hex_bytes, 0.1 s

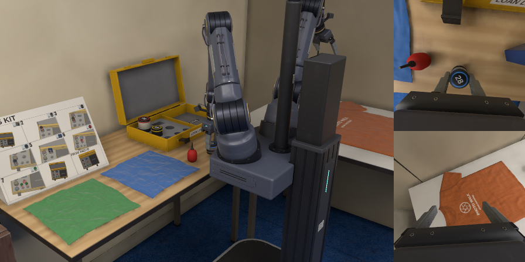R 646 403 2033, 50 82 29, 50 0 -86, 110. L 67 728 1606, -7 100 5, 63 0 78, 45. Base. Camera 778, 0 38 92, 100 0 0

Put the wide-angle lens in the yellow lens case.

8008008008008008000008367FF72F800800800A08800800800
